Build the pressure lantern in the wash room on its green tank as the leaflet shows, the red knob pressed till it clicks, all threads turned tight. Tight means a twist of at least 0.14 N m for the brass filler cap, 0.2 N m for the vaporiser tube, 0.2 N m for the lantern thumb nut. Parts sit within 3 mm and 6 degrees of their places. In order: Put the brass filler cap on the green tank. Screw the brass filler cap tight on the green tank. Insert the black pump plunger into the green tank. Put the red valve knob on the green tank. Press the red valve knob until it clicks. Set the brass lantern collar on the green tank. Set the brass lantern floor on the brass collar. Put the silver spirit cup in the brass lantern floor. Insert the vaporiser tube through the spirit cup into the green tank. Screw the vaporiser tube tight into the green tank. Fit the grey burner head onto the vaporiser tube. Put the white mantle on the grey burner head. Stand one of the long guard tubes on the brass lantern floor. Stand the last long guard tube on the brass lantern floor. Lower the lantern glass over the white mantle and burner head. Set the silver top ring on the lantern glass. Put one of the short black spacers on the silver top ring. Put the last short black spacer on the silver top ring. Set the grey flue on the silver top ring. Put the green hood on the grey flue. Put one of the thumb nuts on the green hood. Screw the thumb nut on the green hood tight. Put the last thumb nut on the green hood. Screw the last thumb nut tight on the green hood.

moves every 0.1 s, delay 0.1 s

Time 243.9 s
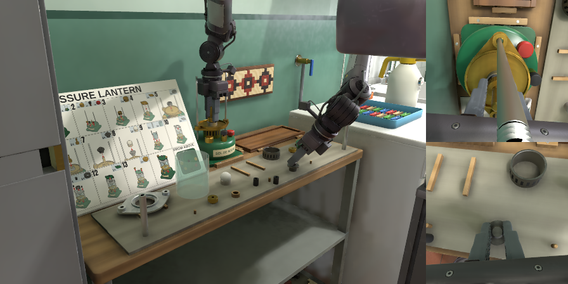C519 R558599490453581535560500580017e620503533 L499576524500600500551500414026e503473456

L500499499500553500500
L500499499500546500510
L500498499500528500508
L500498499500510500500
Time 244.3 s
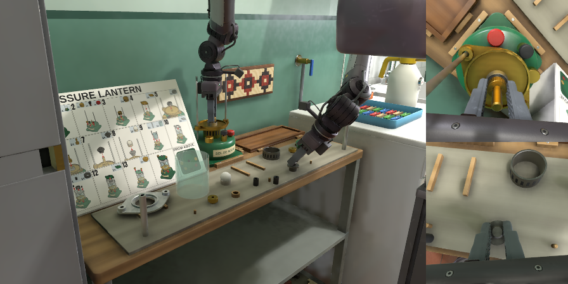C519 R558599490453581535560500580017e620503533 L499576524500600500474500404026e505467458

L500499499500502500500
hold
hold
hold
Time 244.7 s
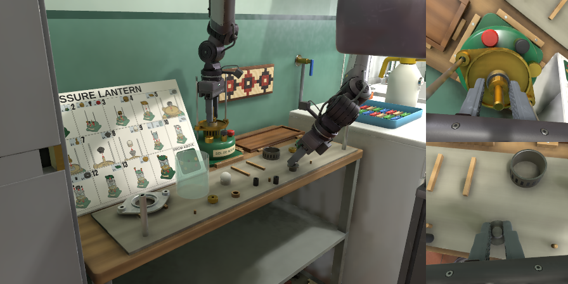C519 R558599490453581535560500580017e620503533 L499576524500600500464500407034e506466458

hold
hold
L500499498500480500500
L500499498500460500500
L500499498500450500500
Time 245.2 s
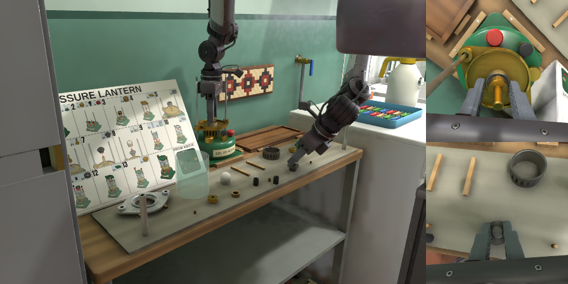C519 R558599490453581535560500580017e620503533 L499575524500600500485500401034e505467458

L501499498500445500500
L500500498500443501500
L500500498500443501500
L501499498501443500500
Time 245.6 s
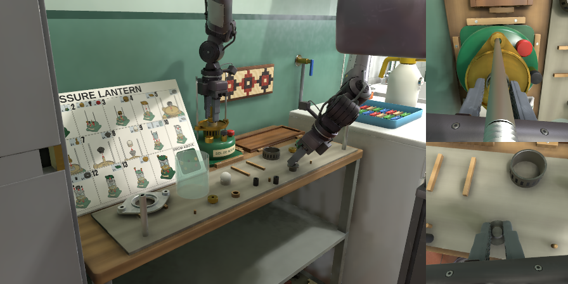C519 R558599490453581535560500580017e620503533 L499576524500600500564500423034e503473456

L501499498501444500500
L500499498500448500500
L500499498500455500481
L501500498500472500500
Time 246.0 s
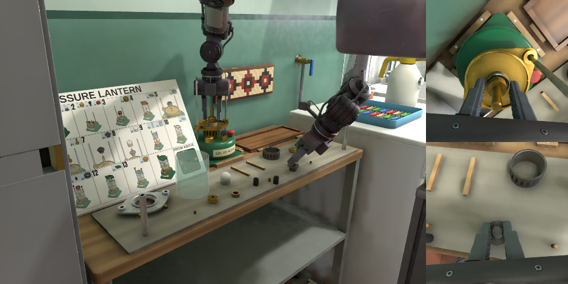C519 R558599490453581535560500580017e620503533 L499575524500600500600500495034e502478455

L500499498500493500500
L501499498500517500500
L501499498500538500500
L501499498500550500500
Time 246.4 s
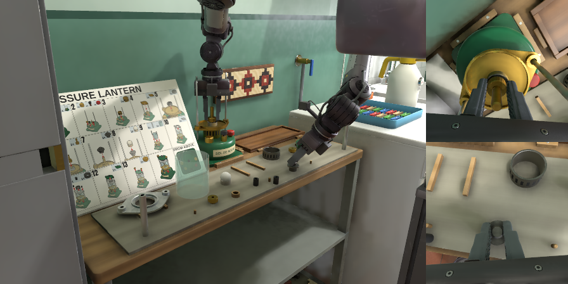C519 R558599490453581535560500580017e620503533 L499576524500600500600500491026e502479455

L501499498500555500500
L501499499500557500500
L501499499500557500500
L500499499500557500500
